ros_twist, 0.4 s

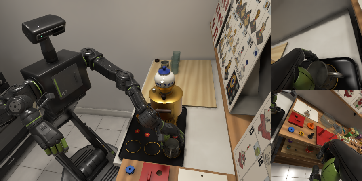R 392 -301 256, 0 0 -100, 100 0 0, 8, tips 17 31 106, 18 64 108, 7 43 74, -10 41 66, -22 39 60. L 669 72 56, -1 -1 -100, -64 -77 2, 77, tips 15 -1 124, 24 -93 126, 6 -93 125, -10 -40 66, -22 -40 59. Base. Camera 959 -502 827, -52 64 -56, 82 56 -12

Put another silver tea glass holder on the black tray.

right_twist: {linear: {x: 0.000, y: 0.000, z: 0.000}, angular: {x: 0.00, y: 0.00, z: 0.00}}
right_gripper: {position: 0.008}
right_thumb: {thumb_x: 0.000, thumb_y: 0.000, thumb_z: 0.000}
right_index: {index_x: 0.000, index_y: 0.000, index_z: 0.000}
right_middle: {middle_x: 0.000, middle_y: 0.000, middle_z: 0.000}
right_ring: {ring_x: 0.000, ring_y: 0.000, ring_z: 0.000}
right_little: {little_x: 0.000, little_y: 0.000, little_z: 0.000}
left_twist: {linear: {x: -0.003, y: -0.002, z: 0.016}, angular: {x: 0.00, y: 0.00, z: 0.00}}
left_gripper: {position: 0.077}
left_thumb: {thumb_x: 0.000, thumb_y: 0.000, thumb_z: 0.000}
left_index: {index_x: 0.000, index_y: 0.000, index_z: 0.000}
left_middle: {middle_x: 0.000, middle_y: 0.000, middle_z: 0.000}
left_ring: {ring_x: 0.000, ring_y: 0.000, ring_z: 0.000}
left_little: {little_x: 0.002, little_y: 0.002, little_z: 0.004}
cmd_vel: {linear: {x: 0.000, y: 0.000}, angular: {z: 0.000}}
